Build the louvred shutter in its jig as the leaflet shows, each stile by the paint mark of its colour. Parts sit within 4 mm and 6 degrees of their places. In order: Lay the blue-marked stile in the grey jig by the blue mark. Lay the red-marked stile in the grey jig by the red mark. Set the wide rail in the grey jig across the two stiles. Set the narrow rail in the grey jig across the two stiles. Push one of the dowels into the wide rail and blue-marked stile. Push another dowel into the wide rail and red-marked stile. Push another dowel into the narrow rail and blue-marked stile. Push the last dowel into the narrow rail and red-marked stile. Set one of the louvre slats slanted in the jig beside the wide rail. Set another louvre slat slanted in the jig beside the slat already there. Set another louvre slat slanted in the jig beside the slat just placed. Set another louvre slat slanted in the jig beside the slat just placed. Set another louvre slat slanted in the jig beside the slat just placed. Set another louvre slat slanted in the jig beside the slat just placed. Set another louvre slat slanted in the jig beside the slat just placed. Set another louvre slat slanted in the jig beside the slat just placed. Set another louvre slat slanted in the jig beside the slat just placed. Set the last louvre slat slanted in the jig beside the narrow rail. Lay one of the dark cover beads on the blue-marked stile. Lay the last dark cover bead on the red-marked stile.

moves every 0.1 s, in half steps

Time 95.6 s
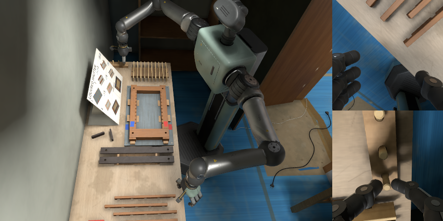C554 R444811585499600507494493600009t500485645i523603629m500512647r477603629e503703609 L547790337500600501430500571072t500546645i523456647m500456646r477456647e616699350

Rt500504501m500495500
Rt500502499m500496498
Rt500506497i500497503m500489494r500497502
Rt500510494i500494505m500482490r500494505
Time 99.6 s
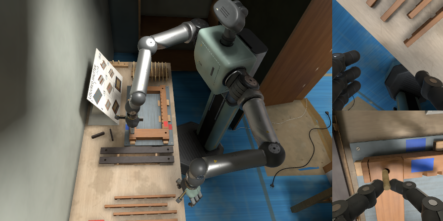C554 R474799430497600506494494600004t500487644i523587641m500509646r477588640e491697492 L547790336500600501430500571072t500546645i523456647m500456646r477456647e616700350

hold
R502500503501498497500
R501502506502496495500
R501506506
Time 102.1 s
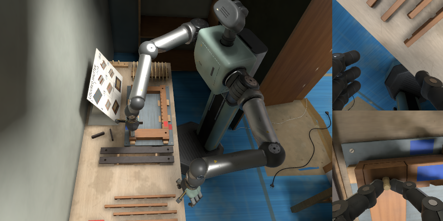C554 R474807430500600507492493599004t500487644i523587641m500509646r477588640e492703490 L547790336500600501429500571072t500546645i523456647m500456646r477456647e617700350

hold
hold
Rt500506498m500491497
Rt500501500m500499500
Rt500499500m500501500
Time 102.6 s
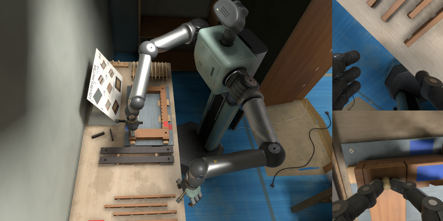C554 R474807430500600507492493599005t500487644i523587641m500510647r477588640e492703490 L547790336500600501430500571072t500546645i523456647m500456646r477456647e617700350

hold
Rt500499499m500500499
Rt500499499m500500499
Rt500495500i500501499m500504500r500501499
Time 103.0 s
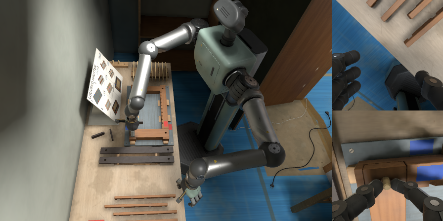C554 R474807430500600507492493599008t500485644i523587641m500511646r477588640e492703490 L547790336500600501430500571072t500546645i523456647m500456646r477456647e617700350

Rt500493501i500508494m500507500r500507495
Rt500495501r500511492
Rt500498501i500510492m500504500
Ri500510492r500507494
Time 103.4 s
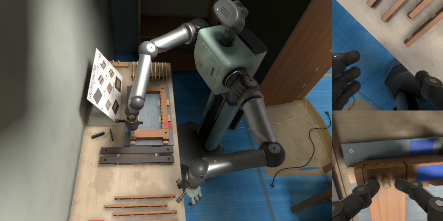C554 R474807430500600507492493599020t500480645i523594636m500517646r477597634e492703491 L547790336500600501430500571072t500546645i523456647m500456646r477456647e617700350

Rt500501500r500505495
R502490503
R502478503r500503498
R500460512i500501499r500502498
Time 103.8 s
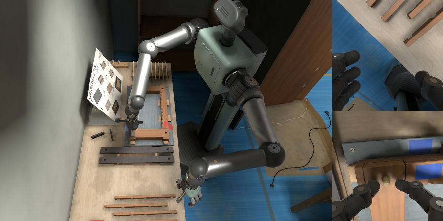C554 R474806430500600507492493599019t500480645i523601630m500518646r477598633e492702491 L547790336500600501429500571072t500546645i523456647m500456646r477456647e617700350

R499442523i500501499r500503497
R497434545r500504497
R496434571
R491444594
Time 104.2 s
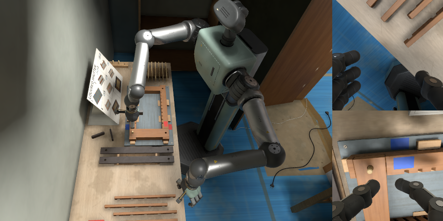C554 R474793439499600507492493599019t500481645i523602629m500518646r477602630e486691502 L547790336500600501430500571072t500546645i523456647m500456646r477456647e617700350

R489456612
R487466621
R486474627502502499500
R484482628
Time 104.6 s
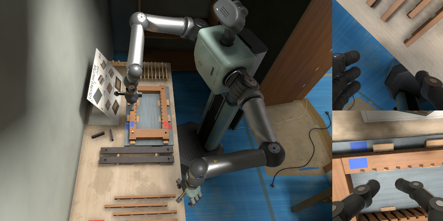C554 R470785464499600507493493600019t500481645i523602629m500518646r477602629e478684527 L547790337500600501430500571072t500546645i523456647m500456646r477456647e616700350

R482488629
R480492628e498488616
R475494628499502498500e507490615
R474498626
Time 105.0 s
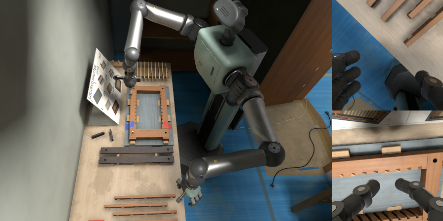C554 R465783491499600506493494600019t500481645i523602629m500518646r477602629e477681553 L547790336500600501430500571072t500546645i523456647m500456646r477456647e616699350

R474500626
R471502626
R469504625
R467506626e535510588
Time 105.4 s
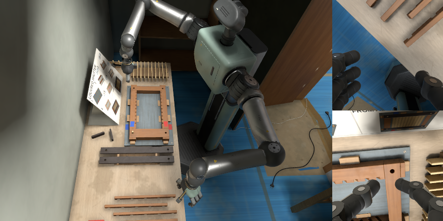C554 R459784518500600506494494600019t500481645i523602629m500518646r477602629e483684577 L547790336500600501430500571072t500546645i523456647m500456646r477456647e616699350

R464508625
R462510622
R462514622
R460518621501502502500
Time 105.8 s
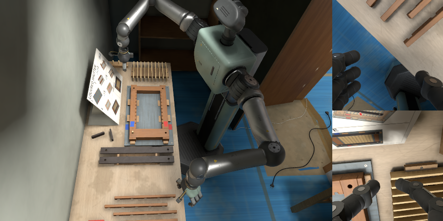C554 R450786545500600506494494600019t500481645i523602629m500518646r477602629e492688595 L547790337500600501429500571072t500546645i523456647m500456646r477456647e616699350

R460524618e529516539
R458530615e520520528
R456534609e512534521
R461544602502502499500e504534511
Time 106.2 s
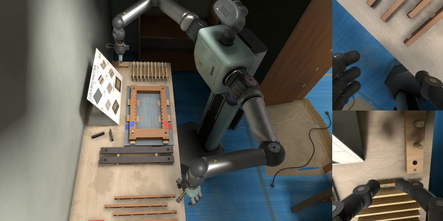C554 R441793569499600506495494600019t500481645i523602629m500518646r477602629e498694603 L547790337500600501429500571072t500546645i523456647m500456646r477456647e616699350

R465550586e496536500
R473550563e494528497
R484542541e492520493
R493528520e494514497
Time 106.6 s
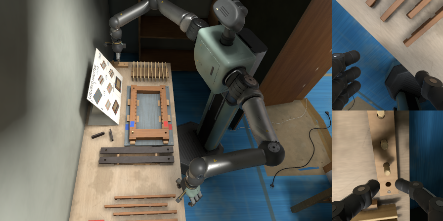C554 R434804584500600506495494600019t500481645i523602629m500518646r477602629e497699603 L547790337500600501430500571072t500546645i523456647m500456646r477456647e616700350

R498510505
hold
hold
R503498501
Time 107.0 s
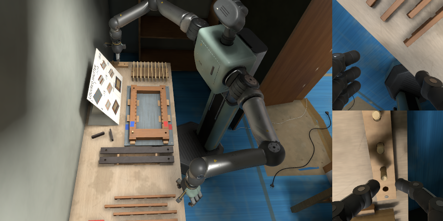C554 R434805585500600507495493600019t500481645i523602629m500518646r477602629e496701603 L547790337500600501430500571072t500546645i523456647m500456646r477456647e616699350

hold
hold
R503498498
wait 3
R500506500498498501500
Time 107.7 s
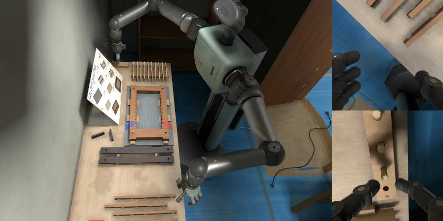C554 R434805585500600507495493600019t500481645i523602629m500518646r477602629e497701603 L547790337500600501430500571072t500546645i523456647m500456646r477456647e616699350

R499514498
R502520499500498500500
R502520499t500502500m500499500
R500516500500498500500t500505500m500495500
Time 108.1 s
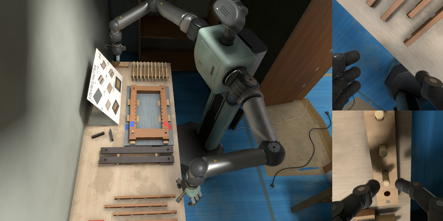C554 R434809584499600506494494600019t500481645i523602629m500518646r477602629e496702602 L547790337500600501430500571072t500546645i523456647m500456646r477456647e616699350

R503512501
R503506501t500505500m500495500
Rt500505500m500495500
Rt500505500m500495500
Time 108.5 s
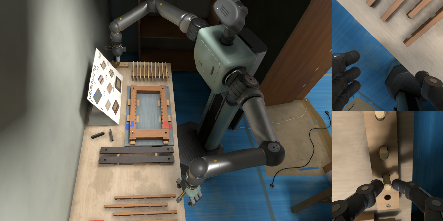C554 R434811584499600506493494600009t500486645i523602629m500512647r477602629e495703601 L547790337500600501430500571072t500546645i523456647m500456646r477456647e616699350

Rt500505500m500495500
Rt500503499m500495498r500499500
Rt500507496i500495504m500488494r500495504
Rt500511494i500494505m500481490r500494505
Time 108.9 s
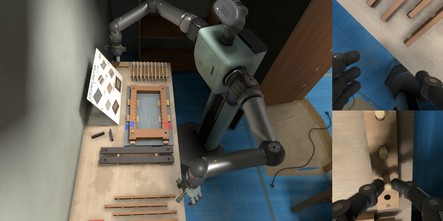C554 R434811584499600506493494600005t500488645i523602630m500511647r477601630e495702601 L547790337500600501429500571072t500546645i523456647m500456646r477456647e616699350

Rt500512494i500494505r500494505
R503496501t500513494i500494505m500481491r500494505
R503486501t500512495i500494505r500494505
R502472499i500493505r500493504
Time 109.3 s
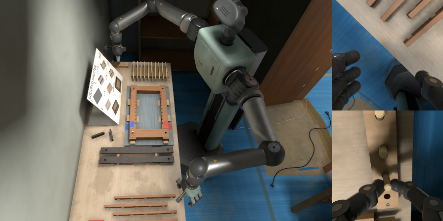C554 R434810584500600506493494600004t500488644i523595636m500510646r477594636e496702602 L547790337500600501430500571072t500546645i523456647m500456646r477456647e616699350

R505454493i500493504r500493504
R511442483i500493504r500493504
R523442460i500493504r500493504
R538448437i500493504r500493504
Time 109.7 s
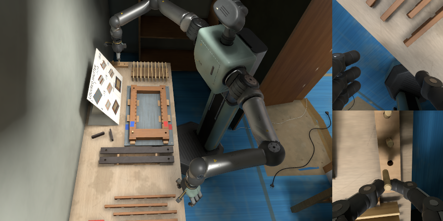C554 R436799580499600506493494600004t500488644i523587641m500510646r477586641e498699604 L547790337500600501430500571072t500546645i523456647m500456646r477456647e616699350

R554460415i500493504r500493504
R562472402501500502500i500494503r500494503
R565480391
R567484390
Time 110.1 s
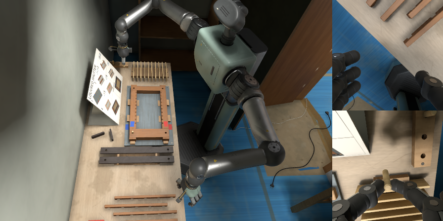C554 R449793559498600507494493600004t500488644i523579645m500510646r477579645e498698604 L547790337500600501429500571072t500546645i523456647m500456646r477456647e616699349

R566488392e465484458
R566490392e460484449
R567492390500500500500e454480434
R567494390e451470420
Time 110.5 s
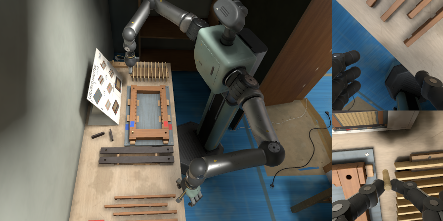C554 R463791536498600507493493600004t500488644i523579645m500510646r477578645e490694594 L547790337500600501430500571072t500546645i523456647m500456646r477456647e616700350

R567494390e451466408
R567494390e455474402
R566496392498502501500e460472392
R566498392e466474382
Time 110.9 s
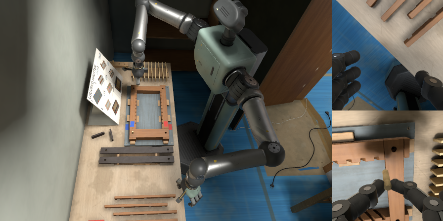C554 R477790512498600508494492600004t500488644i523579645m500510646r477578645e480687572 L547790336500600501429500571072t500546645i523456647m500456646r477456647e616700350

R566498392e473482378
R566498392
R566498392e493492371
R566500392500500500500e506482362
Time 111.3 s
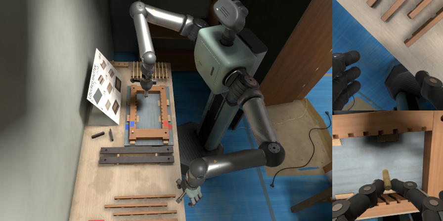C554 R492790488498600508494492600004t500488644i523579645m500510646r477578645e476684545 L547790336500600501429500571072t500546645i523456647m500456646r477456647e616700350

R566502392e516488363
R565504391498500501500
R566504392
R566506392
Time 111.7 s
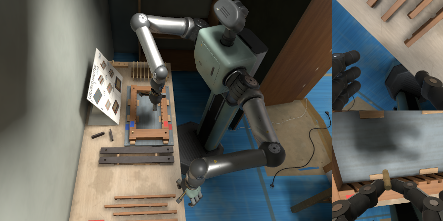C554 R506791464497600508494492599004t500488644i523579645m500510646r477578645e481684516 L547790336500600501429500571072t500546645i523456647m500456646r477456647e616699350

R565510395
R564516396498500501500
R558522406
R550526422
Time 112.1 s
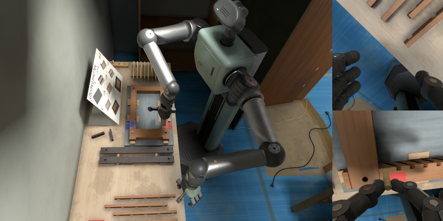C554 R519794441497600508494491599004t500488644i523579645m500510646r477578645e491690494 L547790336500600501429500571072t500546645i523456647m500456646r477456647e616699350

R534526449
R518522471
R506512490
R503504501500500500500
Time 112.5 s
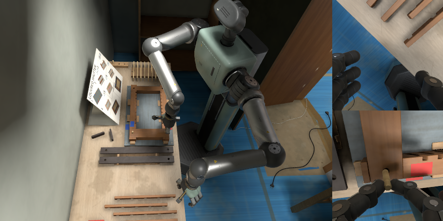C554 R524799433497600508494492600004t500488644i523579645m500510646r477578645e497694486 L547790336500600501430500571072t500546645i523456647m500456646r477456647e616699350

hold
hold
R501498502
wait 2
R500498504
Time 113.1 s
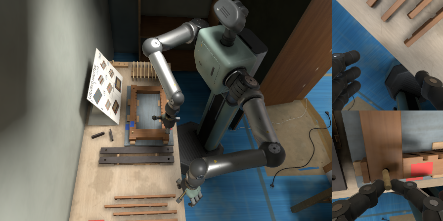C554 R524799433497600508494491599004t500488644i523579645m500510646r477578645e497694486 L547790336500600501429500571072t500546645i523456647m500456646r477456647e616699350

hold
R499498503
hold
hold
R502500503500498500500
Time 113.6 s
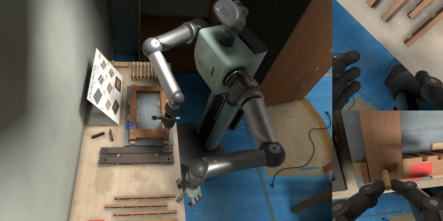C554 R524799433497600508494491599004t500488644i523579645m500510646r477578645e497694486 L547790336500600501430500571072t500546645i523456647m500456646r477456647e616699350

R502502503500496496500
R502506503501496493500
R499508503
R499508503
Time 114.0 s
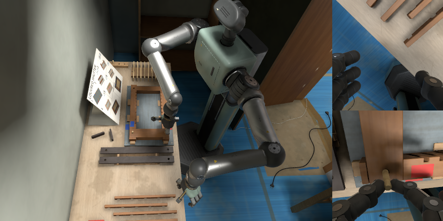C554 R524801433500600509492491599004t500488644i523579645m500510646r477578645e496695486 L547790336500600501429500571072t500546645i523456647m500456646r477456647e616699350

R502508503
R502508503
R501510502
R501510502
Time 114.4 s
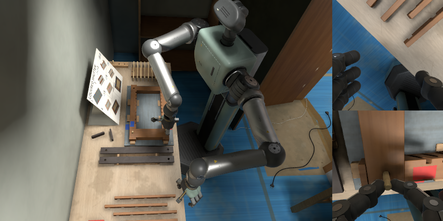C554 R524803433500600509492491599004t500488644i523579645m500510646r477578645e496696486 L547790336500600501430500571072t500546645i523456647m500456646r477456647e616699350

R502510503
R502508503
R501508502
R501508502
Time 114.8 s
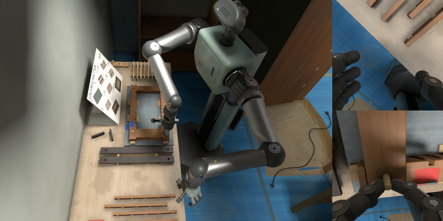C554 R524805433500600509492491599004t500488644i523579645m500510646r477578645e497698485 L547790336500600501429500571072t500546645i523456647m500456646r477456647e616699350

R501510502
R502510503
R502510503
Re506502494
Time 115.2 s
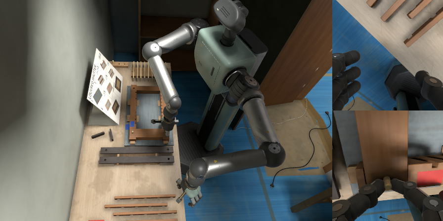C554 R524808433500600509492491599004t500488644i523579645m500510646r477578645e497700485 L547790336500600501429500571072t500546645i523456647m500456646r477456647e616699350

R499502503
hold
hold
Rt500506498m500490496
Rt500501500m500499500
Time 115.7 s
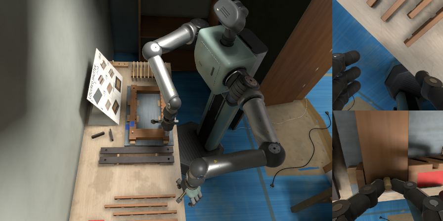C554 R524808433500600509492491599004t500488644i523579645m500510646r477578645e497699485 L547790336500600501430500571072t500546645i523456647m500456646r477456647e616700350

Rt500499500m500501500
hold
Rt500498500m500500499
Rt500498500m500500499
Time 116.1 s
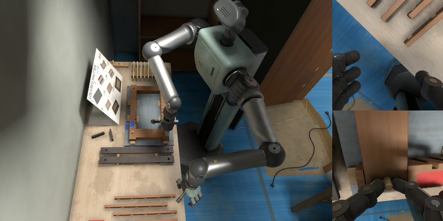C554 R524808433500600509492491599007t500487644i523579645m500513647r477578645e497699485 L547790336500600501430500571072t500546645i523456647m500456646r477456647e616700350

Rt500494500i500502499m500504499r500502499
Rt500492500i500512493m500506500r500513493
Rt500491500i500516491m500505500r500514492
Rt500492501i500518488r500514492
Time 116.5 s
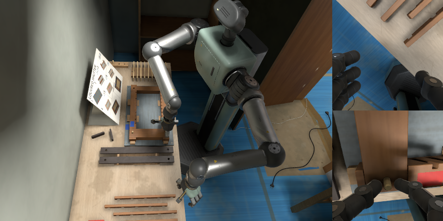C554 R524808433500600509492491599017t500482644i523587640m500517646r477587641e497699485 L547790336500600501430500571072t500546645i523456647m500456646r477456647e616700350

Ri500513491r500513491
Rt500495501i500509493r500511492
R502492503r500508493
R501480502t500496501
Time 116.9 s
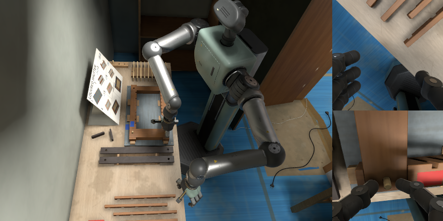C554 R524807433500600509492491599022t500478645i523601630m500518646r477601631e497699485 L547790336500600501430500571072t500546645i523456647m500456646r477456647e616700350

R498464508t500501501i500501499
R492446518t500503500m500499500
R479436537t500504500r500502498
R465436556i500502498
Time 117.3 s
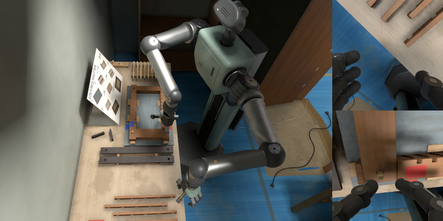C554 R522797437500600508492492599021t500479645i523601631m500518646r477598633e493692490 L547790336500600501429500571072t500546645i523456647m500456646r477456647e616700350

R451444577i500502498r500502498
R446456592500502500500
R440466602r500502498e457466599
R437474606r500503497e463470603
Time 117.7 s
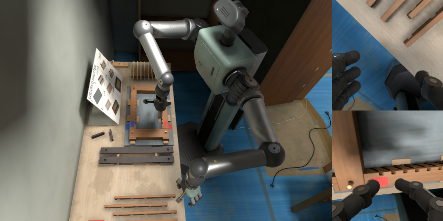C554 R510787455500600508493492599019t500480645i523601631m500517646r477596635e483683510 L547790336500600501430500571072t500546645i523456647m500456646r477456647e616700350

R438482607e469478609
R439486609r500505496e475484615
R442488610e483488614
R442492610e491492615
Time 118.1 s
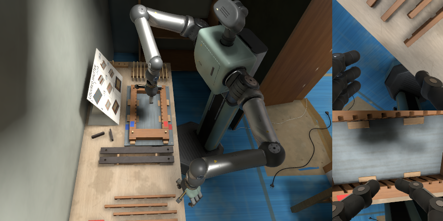C554 R497784478500600508493492599019t500480645i523601631m500517646r477597634e478679535 L547790336500600501430500571072t500546645i523456647m500456646r477456647e616699350

R442494610r500504496e499498617
R442496610500502500500r500504497e508500617
R441498613
R443500612r500504496
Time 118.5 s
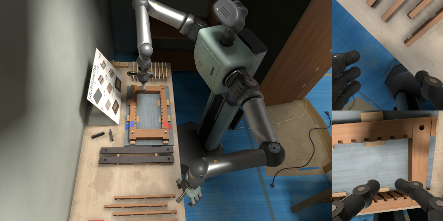C554 R484783501500600507494493600019t500480645i523601631m500517646r477601631e479679562 L547790336500600501430500571072t500546645i523456647m500456646r477456647e616700350

R443502612r500502498
R440502611
R441504608e537514587
R440506606e538514577
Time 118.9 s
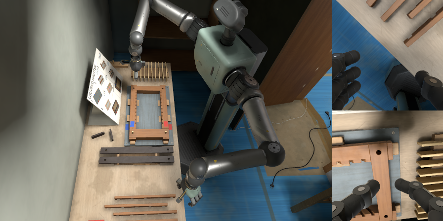C554 R470784525500600507494493600019t500480645i523601631m500517646r477603629e487683585 L547790337500600501430500571072t500546645i523456647m500456646r477456647e616700350

R437508606e537518566
R436510607500502500500e535522558
R435512605
R433514601
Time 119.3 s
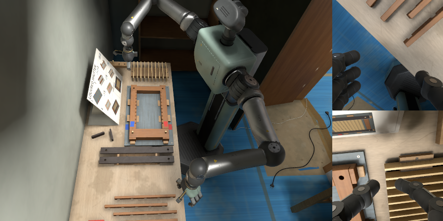C554 R456786548500600506495494600019t500480645i523601631m500517646r477603629e495688599 L547790337500600501430500571072t500546645i523456647m500456646r477456647e616699350

R429520599
R426522594
R422526589
R421532585e482524485
